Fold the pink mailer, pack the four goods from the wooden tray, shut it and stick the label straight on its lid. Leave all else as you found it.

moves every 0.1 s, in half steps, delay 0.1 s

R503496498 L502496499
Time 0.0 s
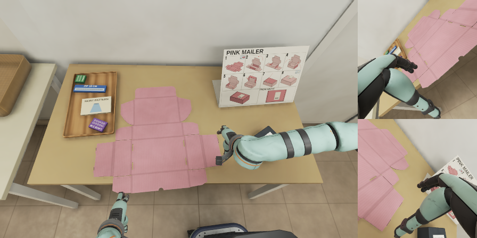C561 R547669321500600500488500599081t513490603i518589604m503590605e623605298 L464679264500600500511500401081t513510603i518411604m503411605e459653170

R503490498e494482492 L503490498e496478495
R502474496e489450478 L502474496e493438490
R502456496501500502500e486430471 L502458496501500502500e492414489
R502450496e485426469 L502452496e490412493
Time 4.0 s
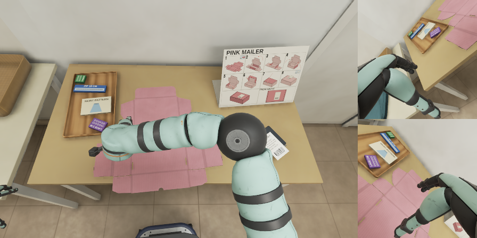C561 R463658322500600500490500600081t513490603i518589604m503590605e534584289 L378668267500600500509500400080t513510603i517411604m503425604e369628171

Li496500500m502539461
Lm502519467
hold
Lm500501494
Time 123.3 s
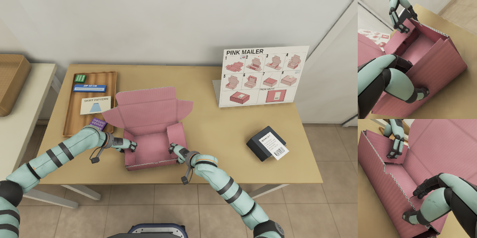C561 R504706321476597509444479580038t513514604i517564605m504567605e579681247 L452714330508600502402508480021t513475603i517442605m503441605e379657273

Lt502482494i500515495m501509497
Lt502481493i500516495
L499498498502500496500t502480493m500509497
L499498498503500493500
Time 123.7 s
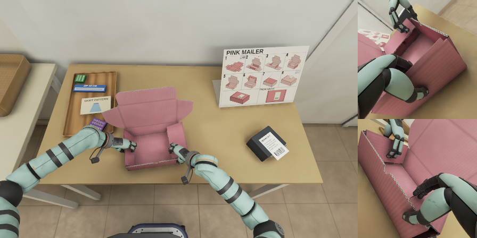C561 R504706321476597509444479580038t513514604i517564605m504567605e579681247 L451714330509600502402509480019t513474603i518443605m504442605e379658272

L499498498501500492500t502482493
L499498498501500492500t502483494i499514496
L499498498501500492500t501484495i499513496
L499498498501500492500t501485495
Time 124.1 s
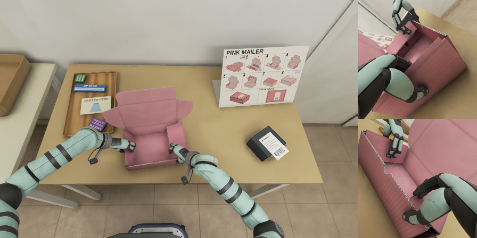C561 R504706321476597509444479580038t513514604i517564605m504567605e579681247 L451714330515599503403515480018t513473603i518443605m504442605e378659270

L499500498502500489500m500507497
L499502498503500488500
L499510498
Rm500498500 L499518498t501486496
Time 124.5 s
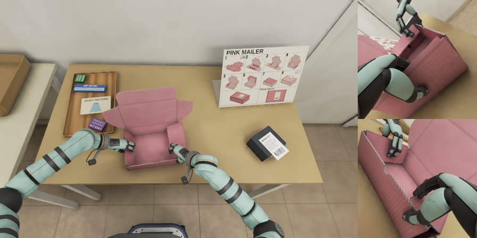C561 R504706321476597509444479580038t512515604i517564605m504567605e579681247 L451714330521598505404522481017t513473603i518444605m503443604e378662268

L499524498
L502528499
L502530499i500508498m500503500
L502528499
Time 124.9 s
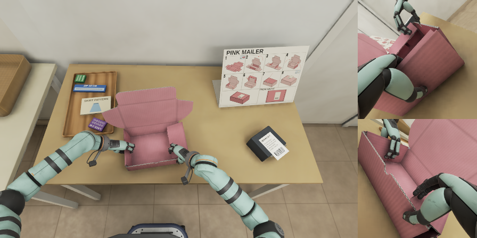C561 R504706321476597509444479580037t512515604i517564605m504566605e579681248 L451718330522598505404522481012t513471603i518448604m503446603e379664267

L503528498
L503530498t502488496i499506498
Rt500495500i500505500m500503500 L503530498
hold
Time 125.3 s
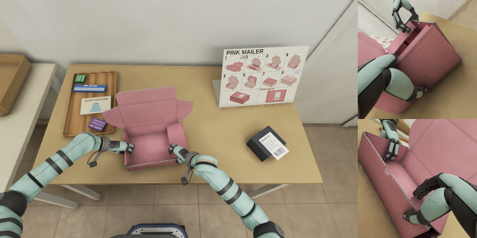C561 R504706321476597509444478580038t512515604i518565605m504566605e579681248 L450719330522598505404522480007t513470602i517452603m503448603e380665267

Rt500496500i500503500m500501500
Rt500497500i500502500m500502500
hold
Rm499502500
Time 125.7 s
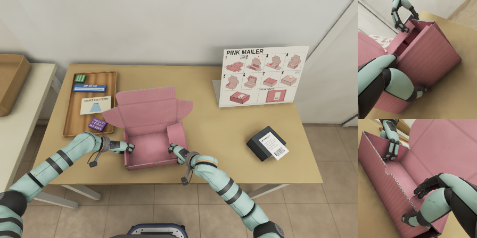C561 R504706321476597509444478580046t512510604i518568605m504569605e579681248 L450719330521598505404522480007t513470602i517452603m503449603e380665268

Rm499502500
L500500503500500500500
hold
Lt502486495i500506498m500503500
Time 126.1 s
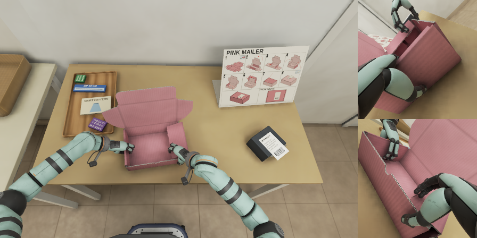C561 R504706321476597509444479580047t512510604i518569605m503570605e579681248 L450719331520598504404521480007t513469602i517451603m503449603e380665268

Li500507498
Rm500500501 Lm500503500
Lt502486495i500508497m500503499
L502508496t502485495
Rm500499500 L501524492499502496500
